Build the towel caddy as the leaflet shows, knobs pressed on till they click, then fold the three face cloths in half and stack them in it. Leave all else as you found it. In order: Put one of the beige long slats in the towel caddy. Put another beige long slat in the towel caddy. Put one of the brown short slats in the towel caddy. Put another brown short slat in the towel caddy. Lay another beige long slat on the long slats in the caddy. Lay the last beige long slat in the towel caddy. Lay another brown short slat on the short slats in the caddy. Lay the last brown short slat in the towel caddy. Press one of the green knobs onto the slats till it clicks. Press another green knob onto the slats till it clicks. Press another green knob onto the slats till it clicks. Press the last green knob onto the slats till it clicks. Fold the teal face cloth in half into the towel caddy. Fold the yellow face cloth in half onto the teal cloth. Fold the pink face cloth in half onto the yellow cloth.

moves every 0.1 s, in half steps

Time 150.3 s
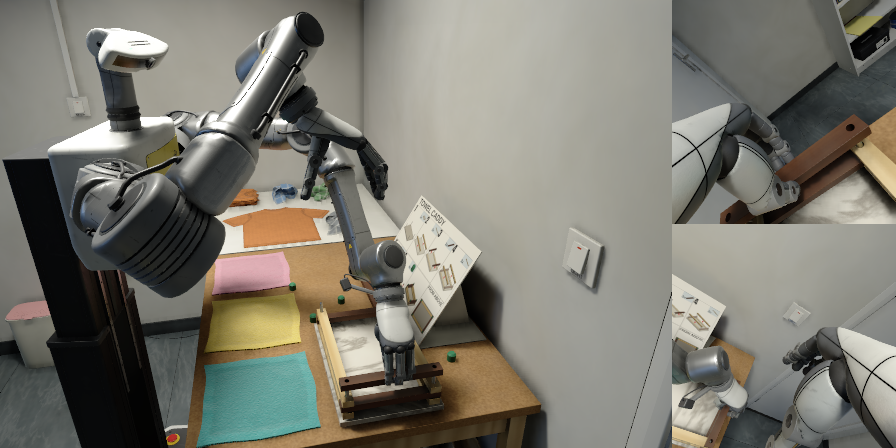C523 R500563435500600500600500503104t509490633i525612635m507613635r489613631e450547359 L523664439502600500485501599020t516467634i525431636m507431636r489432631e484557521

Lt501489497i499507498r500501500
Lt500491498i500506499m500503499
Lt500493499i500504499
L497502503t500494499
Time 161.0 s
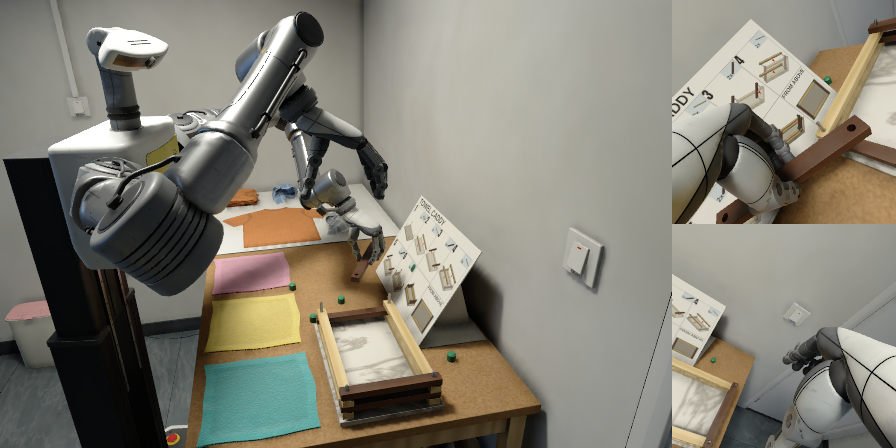C523 R500563435500600500600500503104t509490633i525612635m507613635r489613631e449548359 L518652546500600500407500537021t516468634i525431635m507432636r489433632e460559626

L486500467498536501500t499493498i500503499
L487498469500536500500t499494498r500502499
L489498468500534500500t500492498i500504499
L486498467498534501500t500489497i500505499m500502499
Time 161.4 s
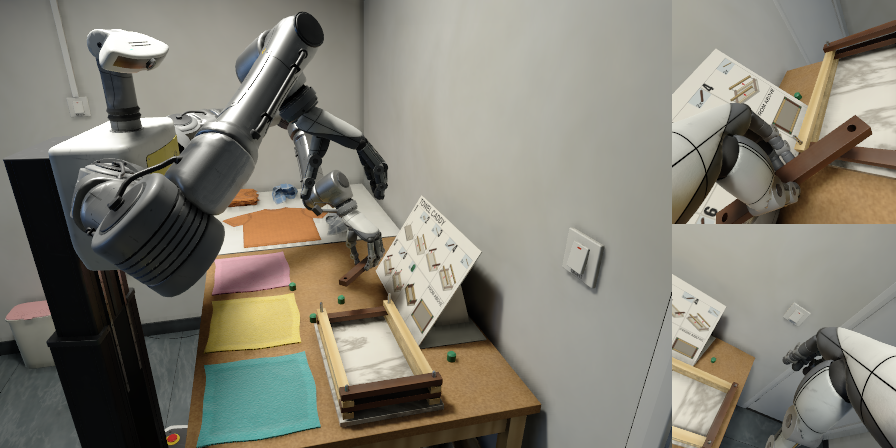C523 R500563435500600500600500503104t509490633i525612635m507613635r489613631e450548359 L515653538500600500421500561021t515468634i525431635m507431636r489433632e462558623

L487498469498534501500t500486496i499506498
L489498468500536500500t500486496m500503499
L489500468500536500500t500486496i499507498m500504499r500503499
L488498466500534500500t500485496i499508498
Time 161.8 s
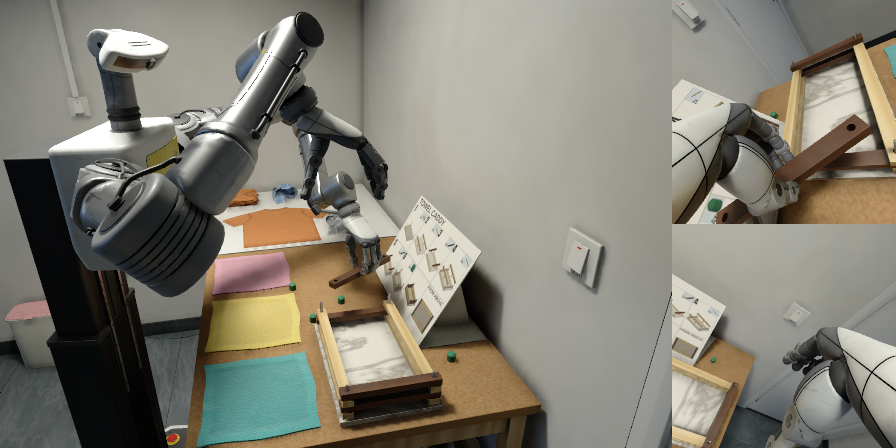C523 R500563435500600500600500503104t509490633i525612635m507613635r489613631e450548359 L513653532499600499437500578020t516467634i525431635m507432636r489433632e466554618

L486498467498534501500t500484496i499509498
L487500469498534501500t500484496
L488500472500534500500t500486496i499508498
L491500475500534500500t500488497i500506498m499503499
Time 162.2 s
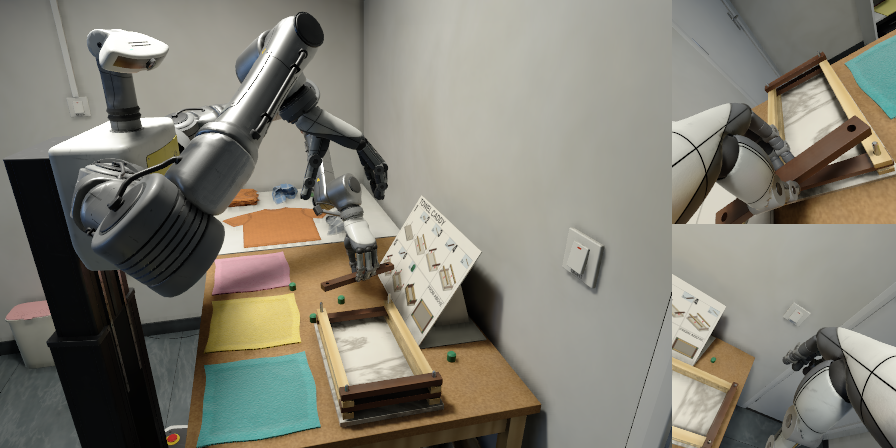C523 R500563435500600500600500503104t509490633i525612635m507613635r489613631e450548359 L511653524499600499461500592020t516467634i524431636m507432636r489433632e471549611

L493500481500532500500t499492498i500504499m499502499r500502499
L493500487500528500500t499494498i500503499
L492500490500524500500t499495498i500502499m500501499
L493502492500520500500t499495499m500501500r500501500
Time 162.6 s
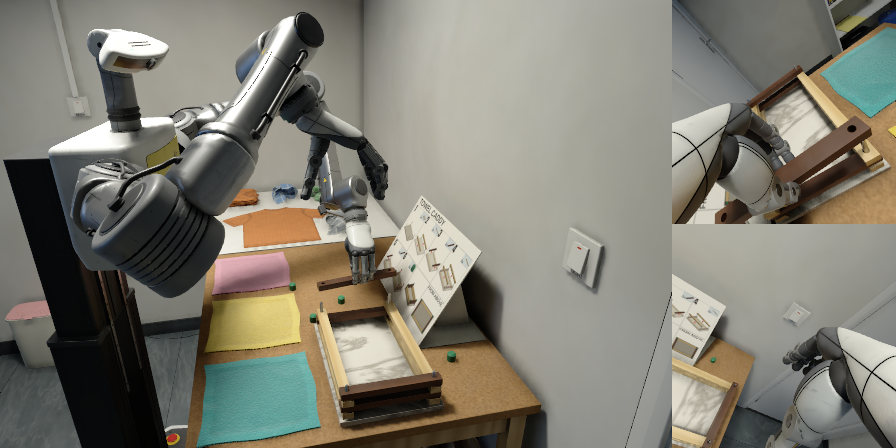C523 R500563435500600500600500503104t509490633i525612635m507613635r489613631e450548359 L510654521499600499480501598021t515468634i525431635m506432635r489433631e475543602

L495504491500516500500t500492498i500503499
L493510487t500486496i499506498m500503499
L492518484500504500500t501482494i499509497m500505498r500503499
L492524484t500483495i499509498
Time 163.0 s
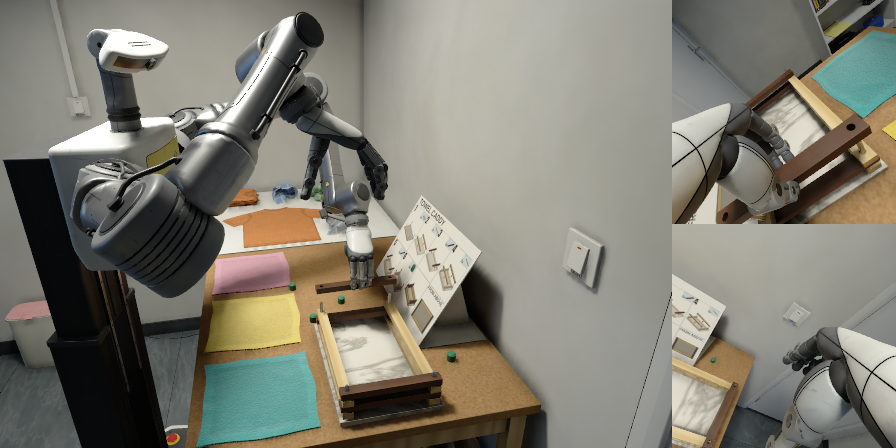C523 R500563435500600500600500503104t509490633i525612635m507613635r489613631e450548359 L509657518499600499486501599020t516467634i525431635m506431636r489432632e478544598

L494528489t500483495r500504499
L496524495t500483495i499510497
L495520498t500484495i499509497
L497512499t500485496i499508498
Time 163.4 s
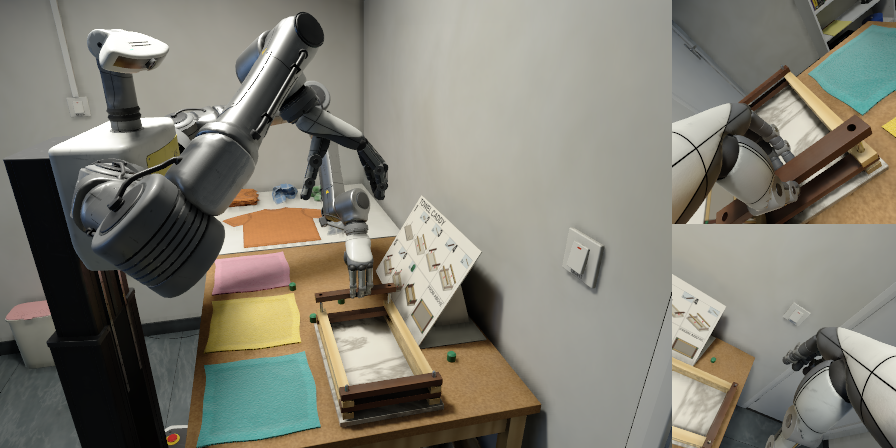C523 R500563435500600500600500503104t509490633i525612635m507613635r489613631e449548359 L508662517499600499486500599019t516467634i525432635m506432635r489433632e479550598

Lt500486496i499507498m500504499
Lt500487496
Lt500487497i499507498m500503499
Lt500488497i499506498r500503499
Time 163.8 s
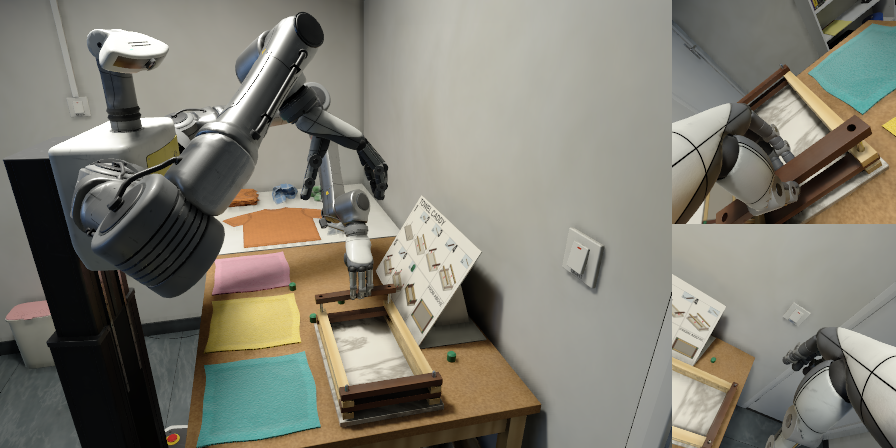C523 R500563435500600500600500503104t509490633i525612635m507613635r489613631e449548359 L509662517499600499485501599020t516468634i525432635m506432636r489433632e479551598

L497498503t500489497
L497500503499500503500t499490497i499505499m500502499
L499502503t499491498i500504499r500502499
L501502502499502503500t499491498
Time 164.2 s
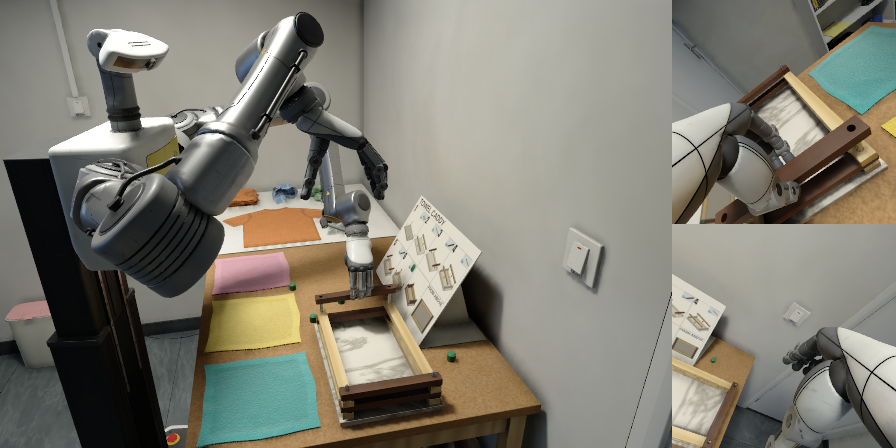C523 R500563435500600500600500503104t509490633i525612635m507613635r489613631e449548359 L509663517498600499486501599020t516468634i525431635m506432636r489433631e479551598

Lt499490497
Lt499490498
Lt499490498r500501499
L497498503t499490498
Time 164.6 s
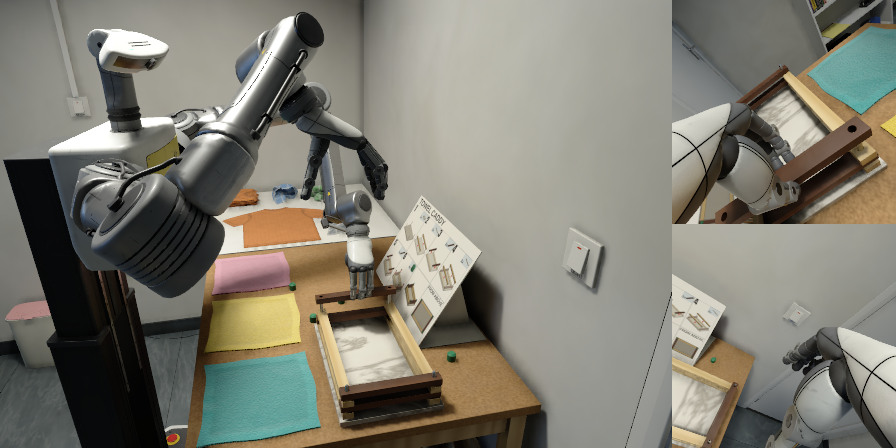C523 R500563435500600500600500503104t509490633i525612635m507613635r489613631e450548359 L509663517497600499486501599020t516468634i525431635m506432636r489433631e480551597

Lt499491498
Lt499492498i499504499m500502500r500501500
Lt499494498i499502499m500501500r499500500
Lt499495499
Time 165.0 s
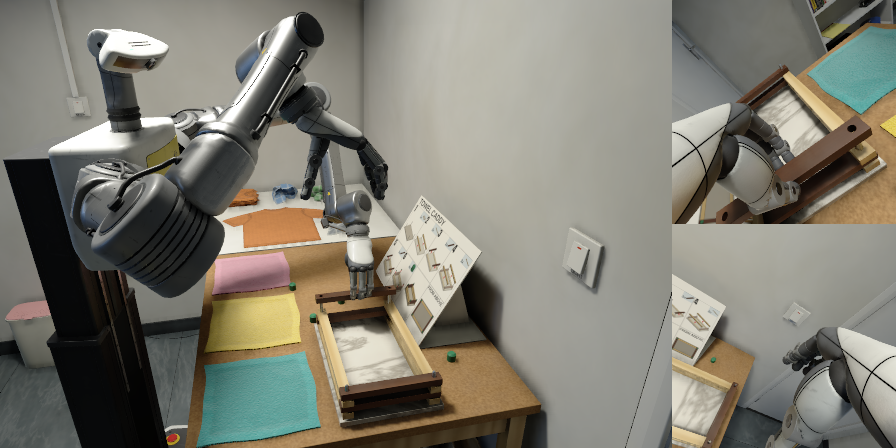C523 R500563435500600500600500503104t509490633i525612635m507613635r489613631e449548359 L509663517497600499486501599021t516468634i525431635m506431636r488432631e480551597

L498498501501500502500t499496499i500502500r500501500
Lt499494498i500504499m500502499
Lt499491498i500505499m500503499
L498500501502500499500t499492498i500504499
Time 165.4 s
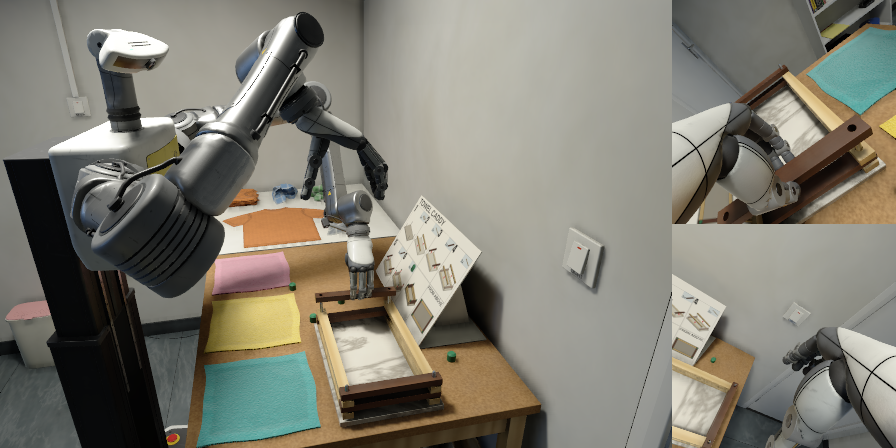C523 R500563435500600500600500503104t509490633i525612635m507613635r489613631e450548359 L509663517496600499486500599021t516468634i525431635m507431636r488432631e480550596

Lt499490498i499505499m500503499r500502499
Lt499490498
L498498501501500502500t499491498
Lt499493498i500504499m500502499r500501500
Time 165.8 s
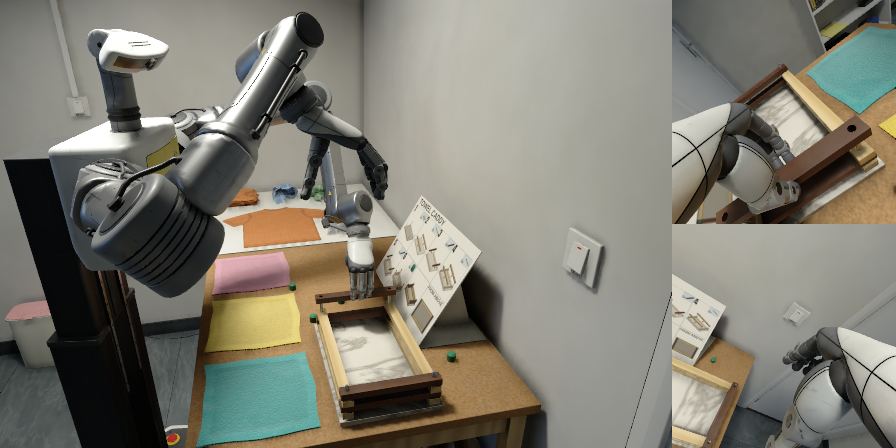C523 R500563435500600500600500503104t509490633i525612635m507613635r489613631e450548359 L509663517496600500486500599020t516468635i525431636m507431636r488432631e480549595

Lt499494498i500503499r501500500
L498500501502498499500t499495498i500502499
Lt499496499m500501500
L496500501t500493498i500503499m500502499r499501500
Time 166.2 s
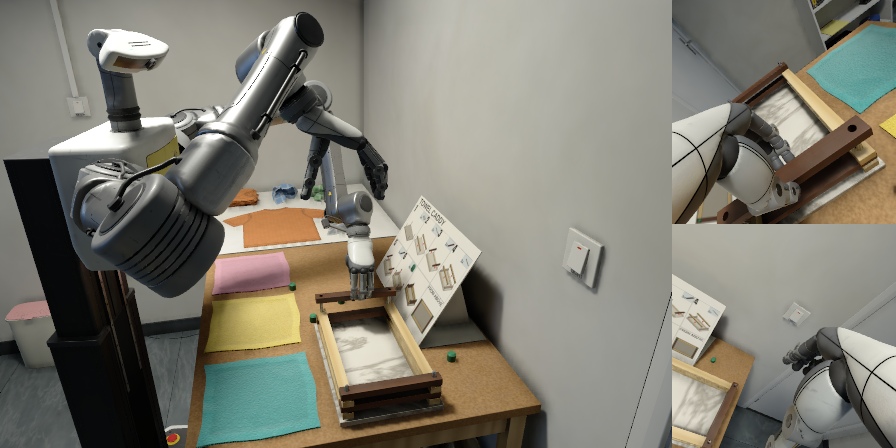C523 R500563435500600500600500503104t509490633i525612635m507613635r489613631e450548359 L509663517495600501485498599021t515468634i525431635m507431636r489432631e481549594

L496502501t500489497i499505499m500503499
Lt500485496i499508498m500505498
L498504501t501484496i499509498r500502499
L498504501t500484496r500503499
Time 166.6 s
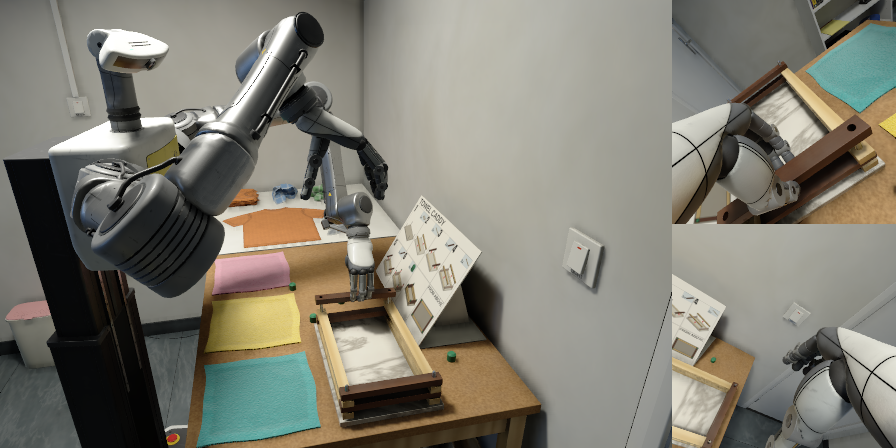C523 R500563435500600500600500503104t509490633i525612635m507613635r489613631e449548359 L509664517495600501485498599020t516467634i525431635m507431636r488432631e481550594

L498504501t500486496i499508498
Lt500488497i499507498m500504499r500501500
Lt500491498i499505499m500503499
Lt499493498i499504499
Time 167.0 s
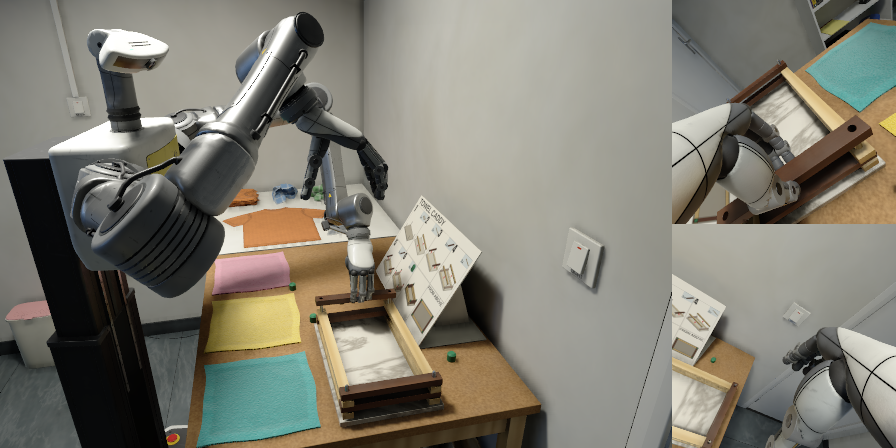C523 R500563435500600500600500503104t509490633i525612635m507613635r489613631e449548359 L509665517496600501486498599020t516467634i525431636m507431636r488432631e481551594

Lt499494498i500503499m500502499
Lt499496499i500502499
L497502503t499496499
L497506503t500493498i499503499
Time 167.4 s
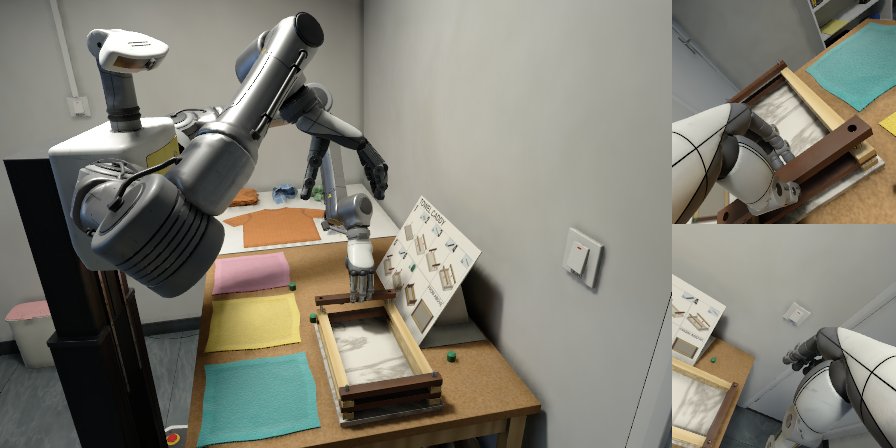C523 R500563435500600500600500503104t509490633i525612635m507613635r489613631e449548359 L509665517495600501486498599021t515468634i525431635m507431636r488432631e481551594

L497510503t500489497i499505499m499503499
L498512501t500488497i499506499
L498514501t500486496i499508498m500504498r500502499
L498516501499500498500t500487497
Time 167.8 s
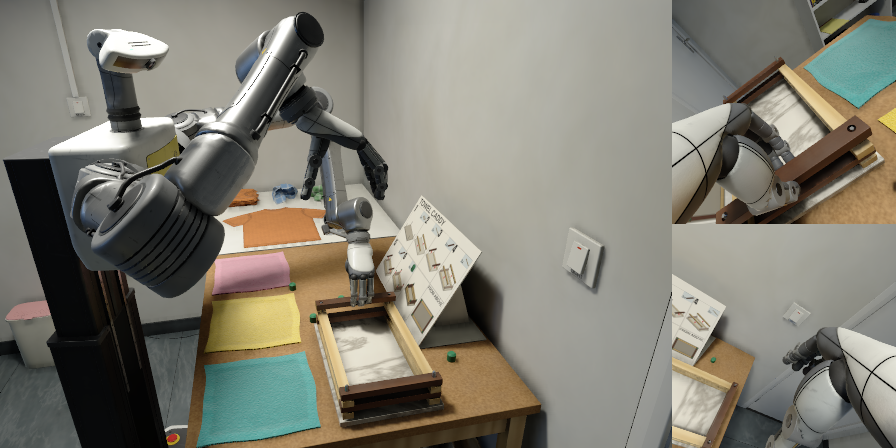C523 R500563435500600500600500503104t509490633i525612635m507613635r489613631e449548359 L509668517495600501486498599020t516467634i525431636m506431636r488432631e481553594

L497514503t500488497i500507498m500504499
L497512503497500499500t500489497i500506498r500501500
L499508503t500489497
L497508503t500491498i499505499m500503499
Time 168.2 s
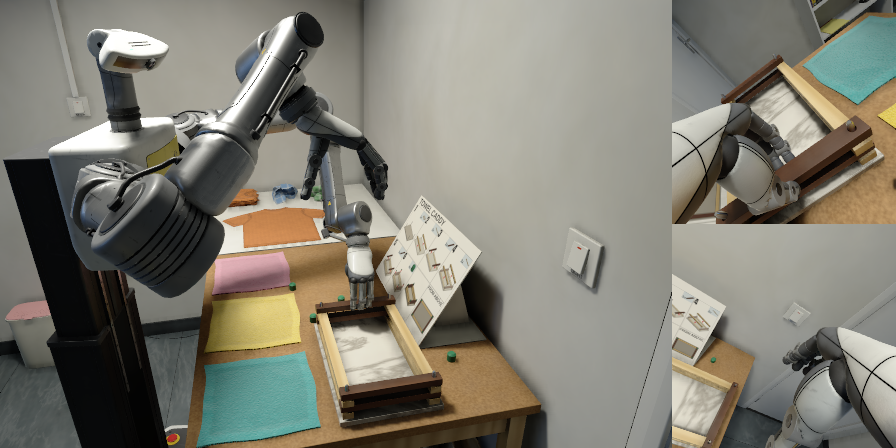C523 R500563435500600500600500503104t509490633i525612635m507613635r489613631e449548359 L509671517496600500486500599020t516467634i525431635m507432636r488432631e481557596

Lt499492498i499504499
Lt499493498m500502499
Lt499493498r501501500
L498500501t499494498i500504499
Lt499495499i500503499
Lt500498500i500501500m500501500r499500500
Lt500500501i500499500m500499500
Lt500501500r499499500
Li500499500m500499500r500498500
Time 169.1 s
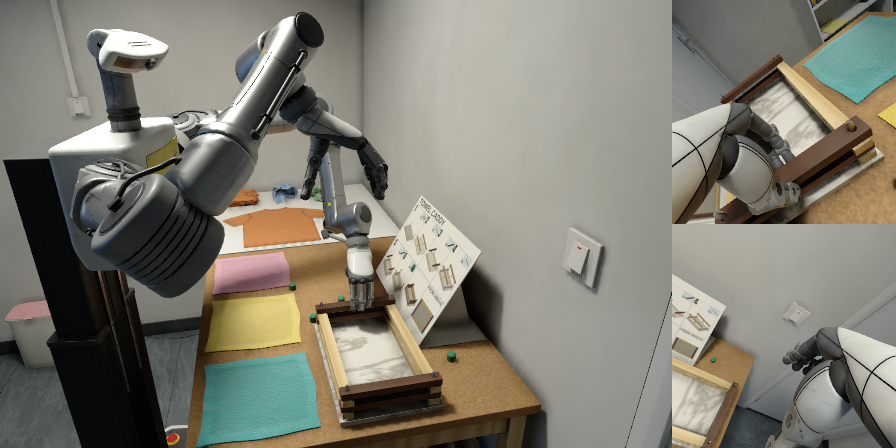C523 R500563435500600500600500503104t509490633i525612635m507613635r489613631e450548359 L509671517496600500486500599023t515470635i525430636m507430636r488431632e481558596

Lt500501499i500499500m500498500
Lt500503500i500497500m500497500r500496500
Lt499503500i500496500m500496500r500496500
Lr500496500
Lm500498500
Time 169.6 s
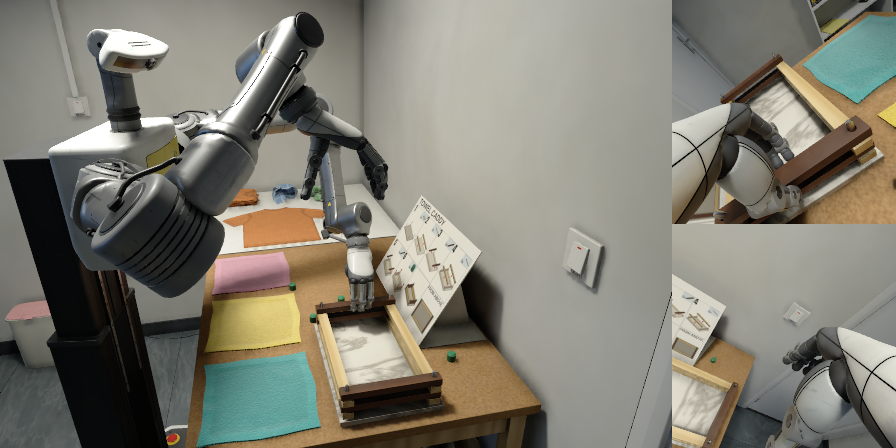C523 R500563435500600500600500503104t509490633i525612635m507613635r489613631e450548359 L509671517496600500486500599030t515472634i525426636m507426636r488426632e481558596

hold
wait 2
L498486501t500501500i500499500m500499500r501499500
L497470503
L496454506
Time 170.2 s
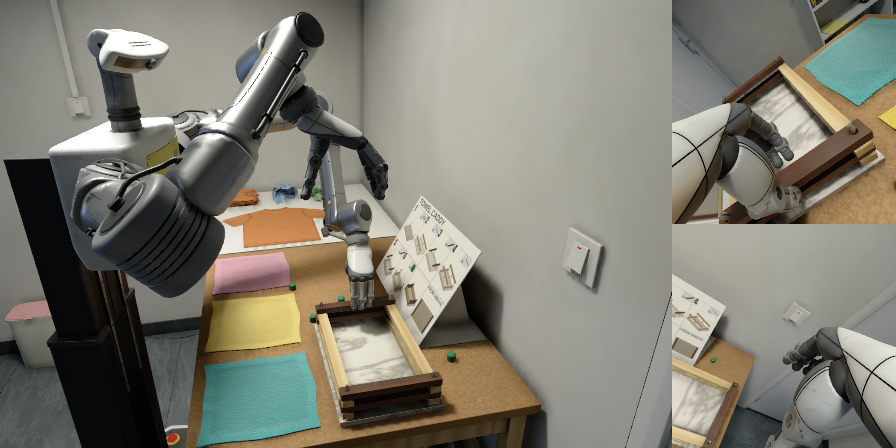C523 R500563435500600500600500503104t509490633i525612635m507613635r489613631e449548359 L509669517496600500486500599032t515473634i525425636m507425636r489425632e481555596

L495448510500498500500
L493456515500490500500
L493470522500480500500
L491484522500470500500
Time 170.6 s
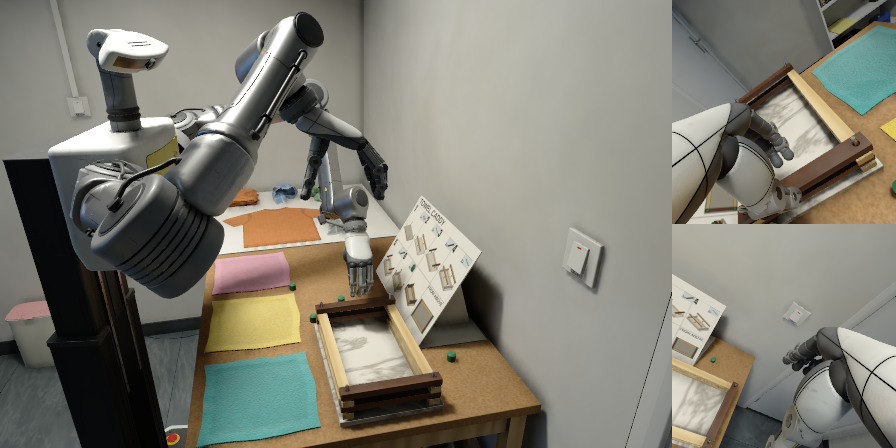C523 R500563435500600500600500503104t509490633i525612635m507613635r489613631e449548359 L508661519497600500481500598033t515473634i525425636m507425636r489425632e477549601

L492494520502464499500
L492498520502462499500
L491500522499462498500
L490500525499462498500e468546547
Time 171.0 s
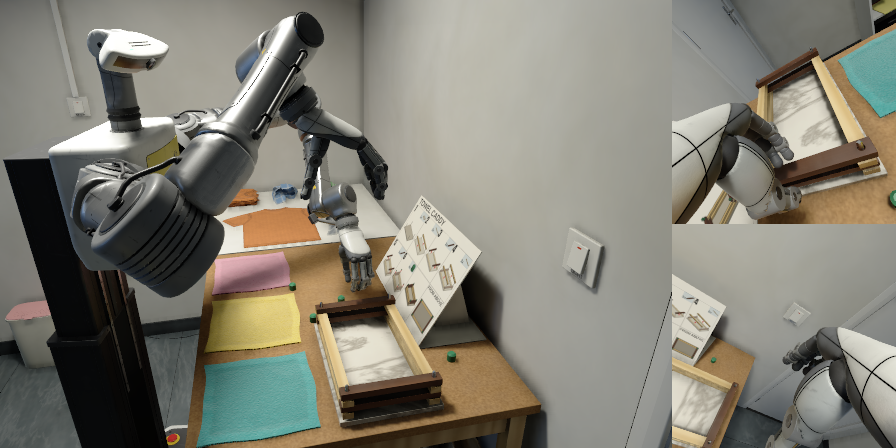C523 R500563435500600500600500503104t509490633i525612635m507613635r489613631e449548359 L507659524497600500454499589033t515473634i525425636m507425636r489425632e471557613

L488502527502462499500e471542538
L490502527502462499500e474538535
L490504527499462498500e471540531
L491502529499462498500e475536526
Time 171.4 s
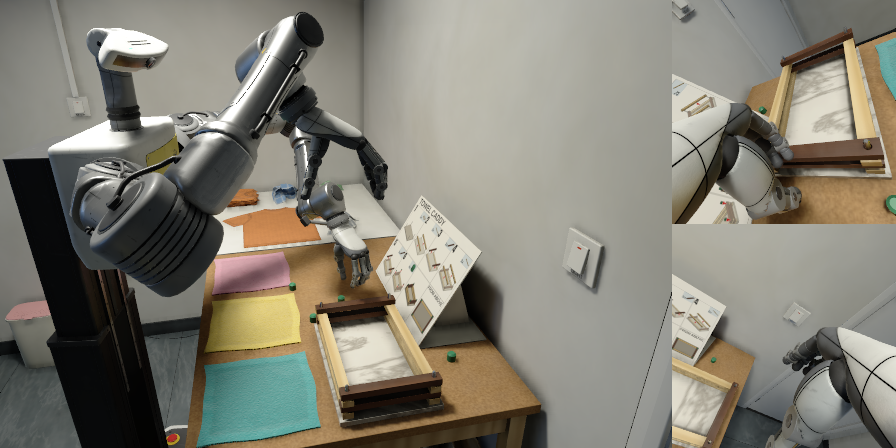C523 R500563435500600500600500503104t509490633i525612635m507613635r489613631e449548359 L505660530498600499431499573033t515473634i525425636m507425636r489425632e464565621

L489502529501462497500
L488502527502462499500
L490502527502462499500
L490502525502462499500
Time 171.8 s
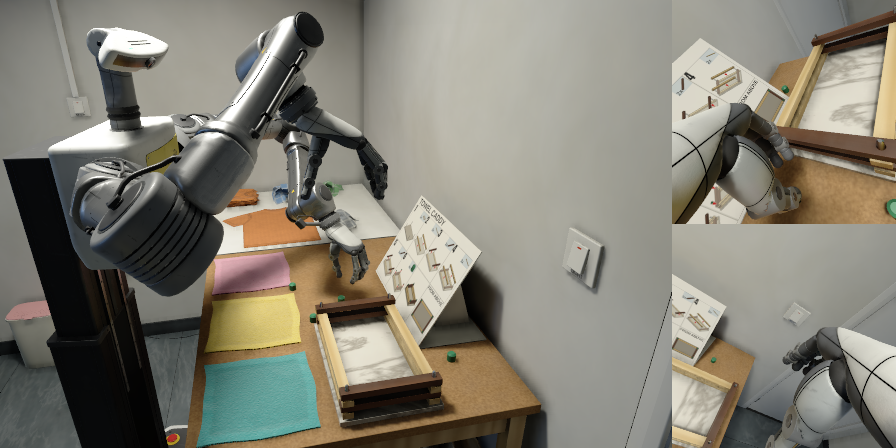C523 R500563435500600500600500503104t509490633i525612635m507613635r489613631e449548359 L503660535498600499414499551033t515473634i525425636m507425636r489425632e459571626

L490504527501462497500
L488504527501462497500e493518505
L488502527502462499500
L489502523500464500500
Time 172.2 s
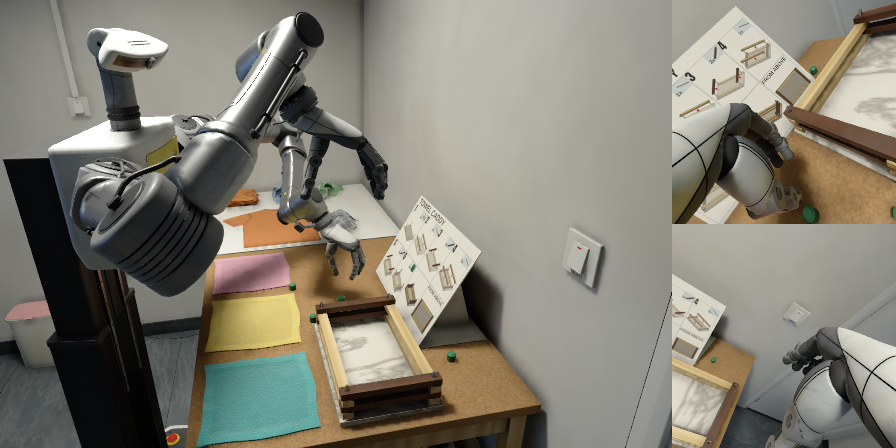C523 R500563435500600500600500503104t509490633i525612635m507613635r489613631e449548359 L502661541499600500403500525033t515473634i525425636m507425636r489425632e457575627

L490504520502464499500
L491506518502464499500
L493506515502464499500
L496508514502470499500
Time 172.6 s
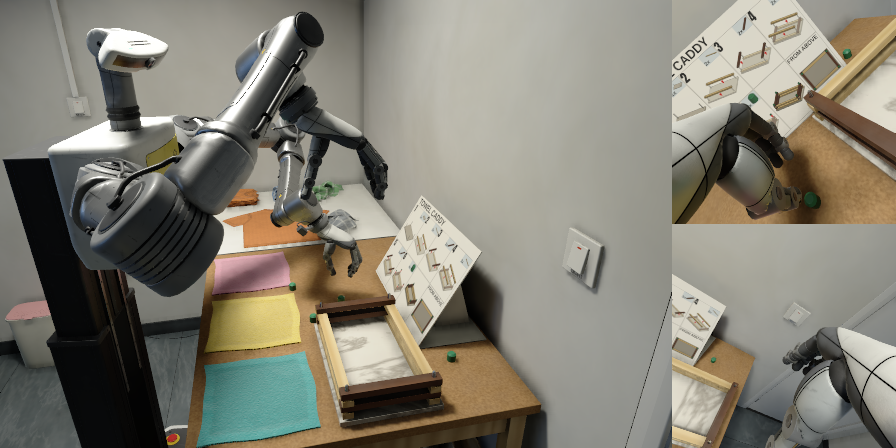C523 R500563435500600500600500503104t509490633i525612635m507613635r489613631e449548359 L500662545500600500400500499033t515473634i525425636m507425636r489425632e457580626

L496510512502476499500
L494522513502486499500e502516495
L493532515e496518499
L494542513e494522500
